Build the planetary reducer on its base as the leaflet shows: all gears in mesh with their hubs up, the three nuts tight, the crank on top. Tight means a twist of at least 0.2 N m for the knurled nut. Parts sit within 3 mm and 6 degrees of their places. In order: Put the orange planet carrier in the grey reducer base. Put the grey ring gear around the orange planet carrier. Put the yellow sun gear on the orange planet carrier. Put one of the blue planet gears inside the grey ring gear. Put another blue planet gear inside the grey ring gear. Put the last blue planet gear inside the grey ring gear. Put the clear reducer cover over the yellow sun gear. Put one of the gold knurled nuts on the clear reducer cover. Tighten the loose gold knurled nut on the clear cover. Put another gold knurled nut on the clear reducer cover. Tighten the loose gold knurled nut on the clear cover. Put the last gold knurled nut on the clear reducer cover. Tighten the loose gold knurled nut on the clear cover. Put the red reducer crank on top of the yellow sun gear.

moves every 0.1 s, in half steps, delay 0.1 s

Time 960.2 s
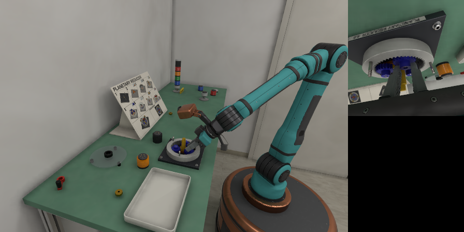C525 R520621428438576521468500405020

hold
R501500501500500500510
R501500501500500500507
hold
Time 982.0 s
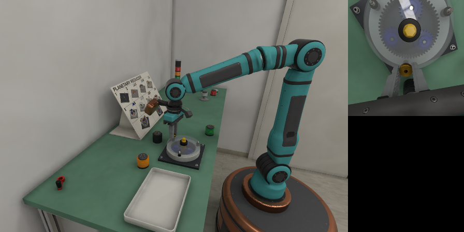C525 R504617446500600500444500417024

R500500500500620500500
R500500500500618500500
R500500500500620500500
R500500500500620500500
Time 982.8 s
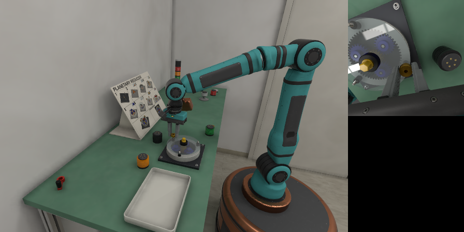C525 R504617446500600500412500547024

R500500500500620500500
R500500500500614500500
R500500500500578500500
R500500500500540500500
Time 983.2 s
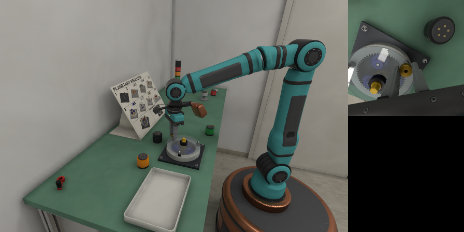C525 R504617446500600500464500593024

hold
hold
hold
R500500500500500500510
R500500500500500500508
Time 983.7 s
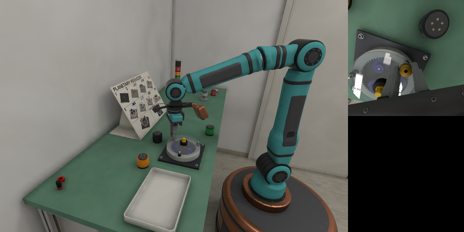C525 R504617446500600500474500596024

hold
hold
R503496500499492501500
R501498501499454501500
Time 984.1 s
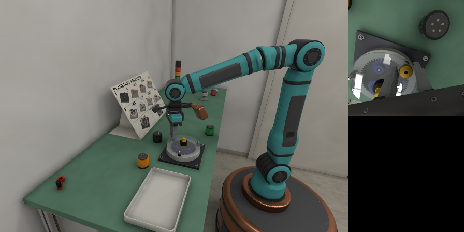C525 R504617446501600500474500596032

R501498501500410500500
R501498501500378500500
R503496500500368500500
R503496500500364503500
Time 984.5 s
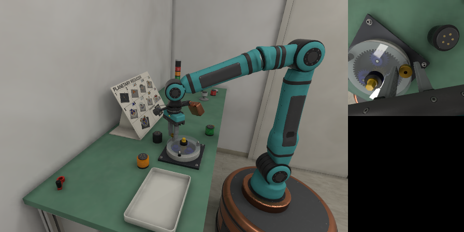C525 R504617446500600500443501582032

R503498500500364503500
R501498501501364501500
R501498501500366500500
R501498501500366500500
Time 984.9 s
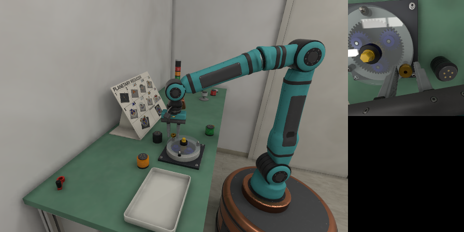C525 R504617446500600500400500502032

R503496500499366501500
R503496500499364501500
R503496500499364501500
R501498501499366501500
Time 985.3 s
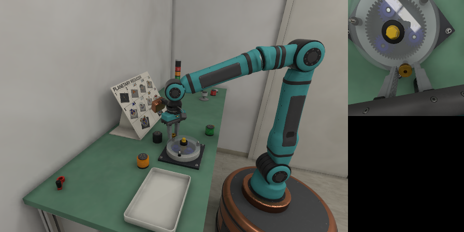C525 R504617446501600500431500427032

R501498501499366501500
R503498503499366501500
R503498500499364501500
R503498500499366501500
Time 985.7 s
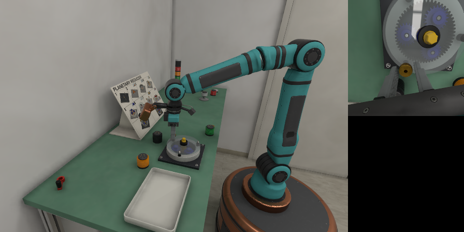C525 R504617446501600500508500400032

R501498501499366501500
R501496501500366500500
R501496501500364500500
R503498500500364500500
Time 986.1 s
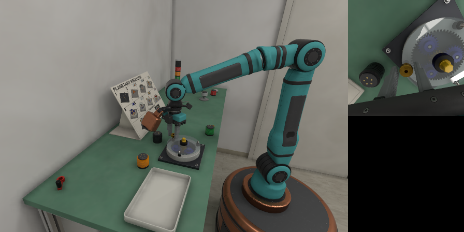C525 R504617446500600500579500439032

R501498501499366499500
R501498501499366499500
R501498501499366499500
R503498500500364500500
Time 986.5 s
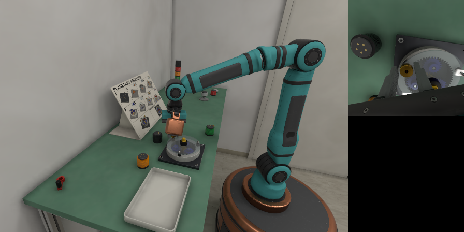C525 R504617446500600500598500518032

R503498500500364500500
R503498500500364500500
R501498501500374500500
R501496501500412500500
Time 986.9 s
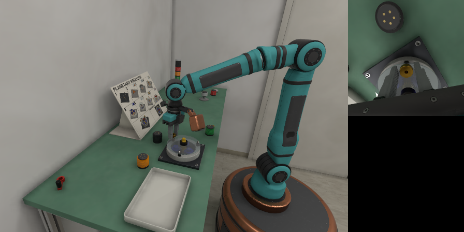C525 R504617446500600499552501585032

hold
hold
R503498500
hold
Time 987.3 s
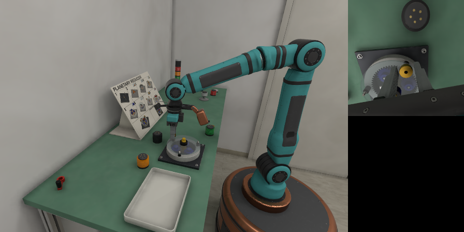C525 R504617446500600499516501599032

hold
hold
R501498501500500500468
hold
hold
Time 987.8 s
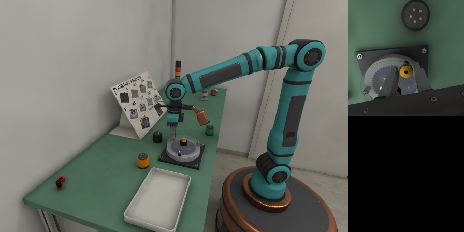C525 R504617446500600499516501599030

hold
R501498501501524501500
R501498501501568501500
R501498501500608500500
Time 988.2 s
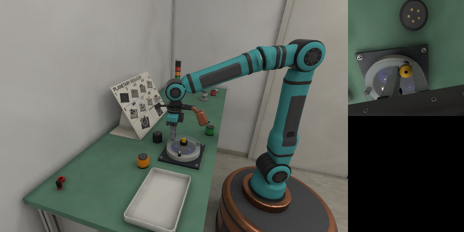C525 R504617446500600500524500597024

R503498500500628500500
R503498500500634500500
R503498500500636500500
R501498499500636500500
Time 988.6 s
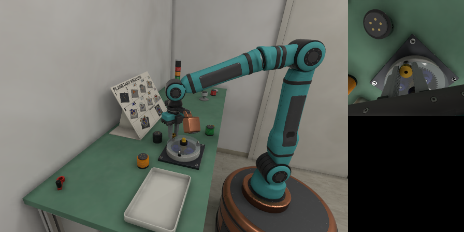C525 R504617446500600500579500561024

R500498500500634500500
R500498500500634500500
R500498500500634500500
R500496500500636500500
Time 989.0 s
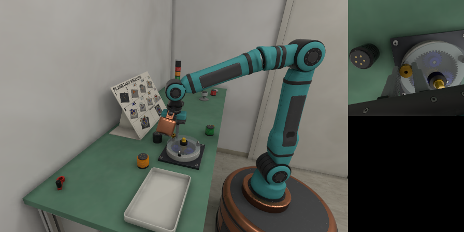C525 R504617447500600500598500482024

R500496500500636500500
R500496500501636501500
R500496500501634501500
R500496500501634501500
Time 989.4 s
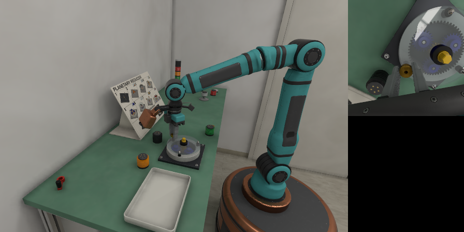C525 R504617446501600500543499410024

R500496500501634501500
R499496501501636501500
R499496501501636501500
R499496501501634501500
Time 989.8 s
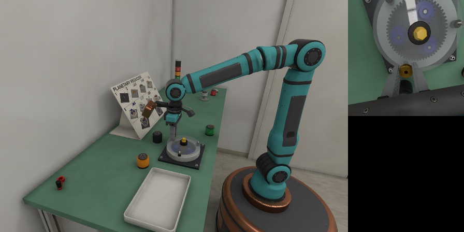C525 R504617446500600499462499408024

R499496501503634500500
R499496501503634500500
R499496501501636499500
R500496503501636499500
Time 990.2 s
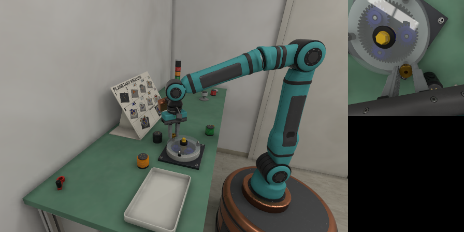C525 R504617446500600499410500456024

R500496503501636499500
R500496503501634499500
R501496501501634499500
R501496501500634500500
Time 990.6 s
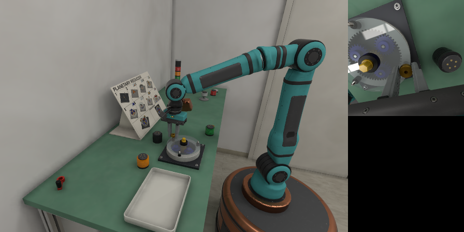C525 R504618446500600500412500547024

R501496501500636500500
R501496501500610500500
R501496501499566499500
hold
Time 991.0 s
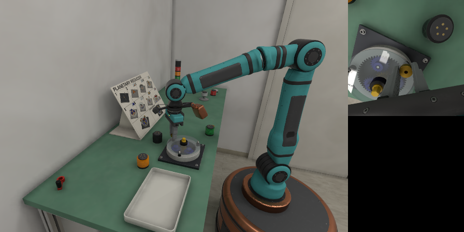C525 R504618446500600500468500595024

hold
R501496501500500500500
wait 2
R501496501500500500510
R501496501500500500508
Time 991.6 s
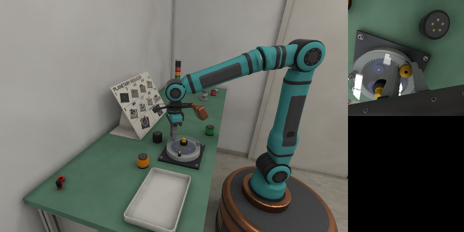C525 R504618446500600500474500596024

hold
hold
R503498500500474500500
R503498500500430500500
R503498500500392500500
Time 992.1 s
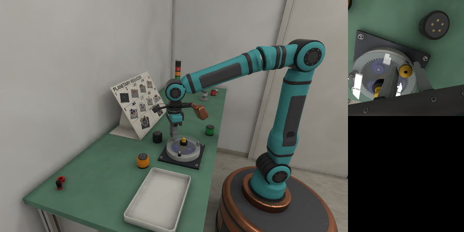C525 R504617446500600500470500595032

R501496501500372500500
R501496501499366501500
R501498501499364501500
R503498500499364501500
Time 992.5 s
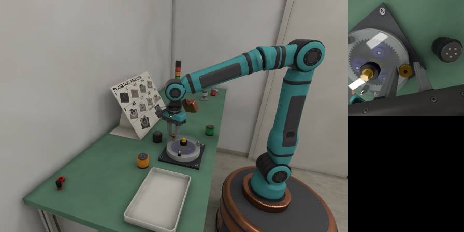C525 R504617446501600500415501552032

R503498500501364501500
R503496500501366501500
R503496500500366503500
R501498501499366501500
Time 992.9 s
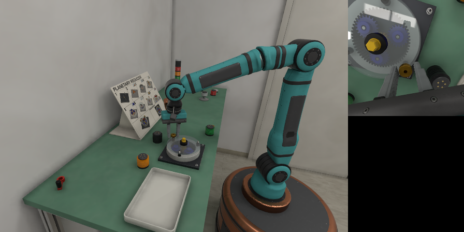C525 R504617446501600500404501471032

R501498501499364501500
R501498501500364500500
R503498500499366501500
R503498500499366501500
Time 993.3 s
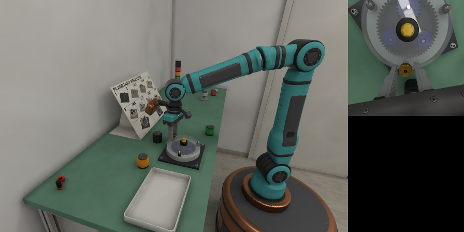C525 R504617446501600500457500410032

R501498501499366501500
R501496501499364501500
R501496501500364500500
R503496500500366500500
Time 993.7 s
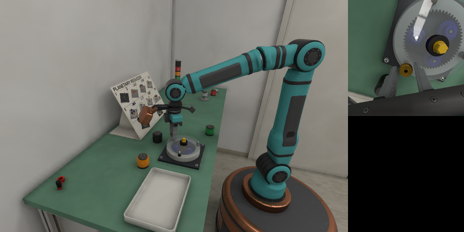C525 R504617446500600500538500408032

R503498500500366500500
R501498501499366499500
R503498503499364499500
R501498501499364499500
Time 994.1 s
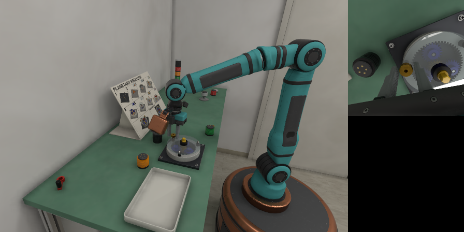C525 R504617446500600500594500467032

R503498500500366500500
R501498501500366500500
R501498501500366500500
R501498501499364499500
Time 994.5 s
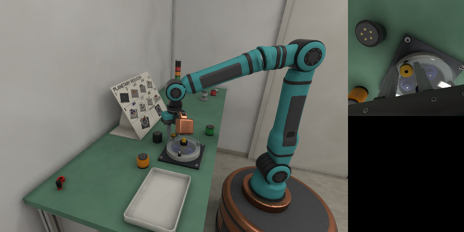C525 R504617446500600500592500538032

R503498500500364500500
R503496500500390500500
R503496500500436500500
R501498501501474499500
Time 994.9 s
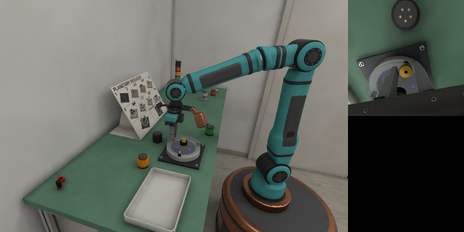C525 R504617446500600499526501596032

R501498501
hold
hold
R503498500500502500468
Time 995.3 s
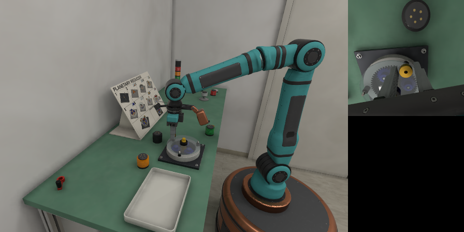C525 R504617446500600500515500599032

hold
hold
hold
R501498501500524500500
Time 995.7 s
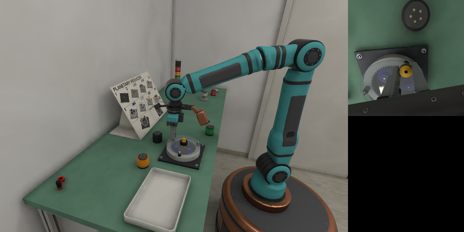C525 R504617446500600500516500599024

R501498501500570500500
R501498501500610500500
R501498501500628500500
R501498501500632500500
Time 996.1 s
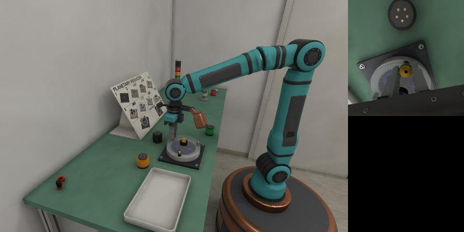C525 R504617446501600500548500588024

R501498501501634501500
R500498500501636501500
R500498500501636501500
R500498500500636500500
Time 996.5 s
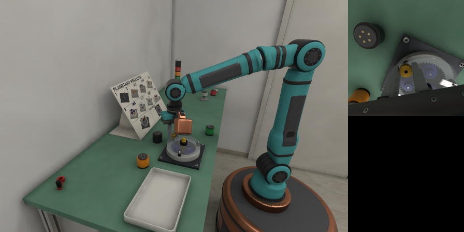C525 R504617446500600500597500524024

R500498500499634501500
R500498500500634503500
R500496500501634501500
R500496500501636501500
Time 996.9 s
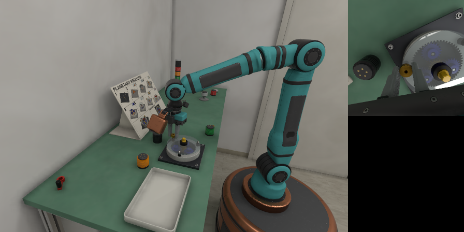C525 R504617446501600500583499444024

R500496500501636501500
R500496500501636501500
R500496500501634501500
R499496501501634501500
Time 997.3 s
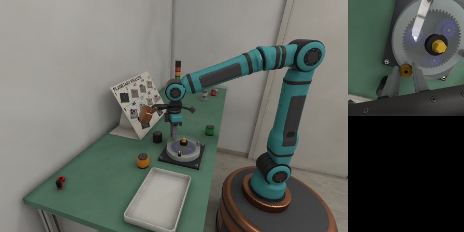C525 R504617446501600499523499403024

R499496501501634501500
R499496501503636500500
R499496501503636500500
R499496501503634500500
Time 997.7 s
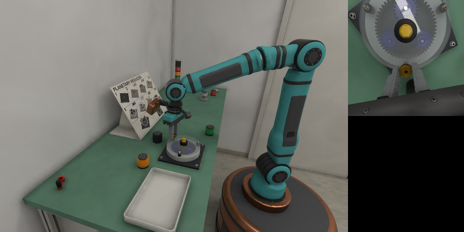C525 R504617446500600499435499424024

R499496501503634500500
R500496503501634499500
R500496503500636500500
R501496501500636500500
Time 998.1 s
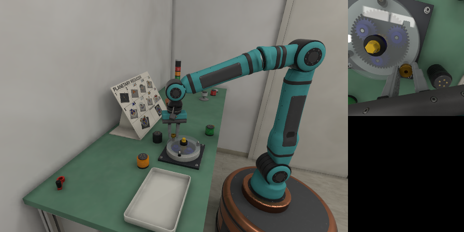C525 R504617446500600500400500497024

R501496501500636500500
R501496501500634500500
R501496501500634500500
R501496501500610500500
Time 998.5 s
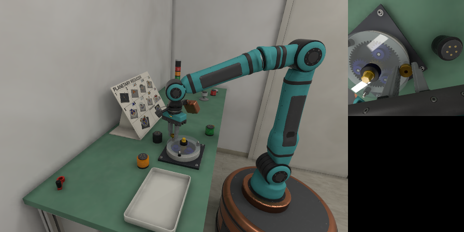C525 R504617446500600500424500565024

R501496501500566500500
hold
hold
hold
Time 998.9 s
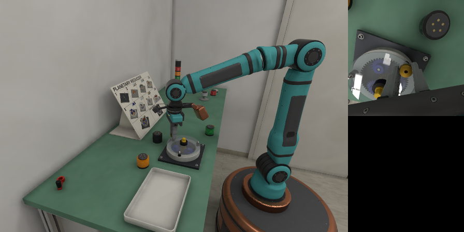C525 R504618446500600500473500596024

hold
R501496501500500500510
R501496501500500500508
hold
hold
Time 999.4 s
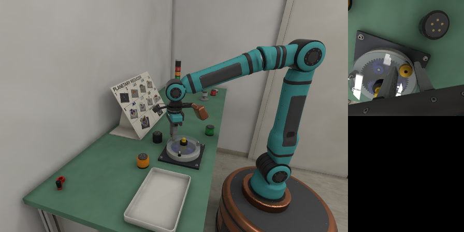C525 R504617446500600500474500596032

R503498500500474500500
R503498500500430500500
R503498500500392500500
R501498501500372500500
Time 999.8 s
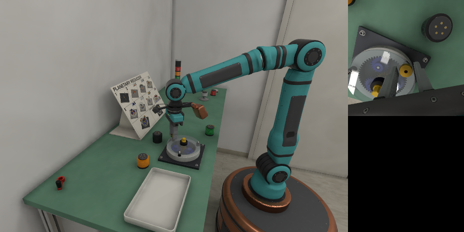C525 R504617446500600500465500594032

R501496501500366500500
R501496501500364500500
R503496500501364501500
R503498500500364503500
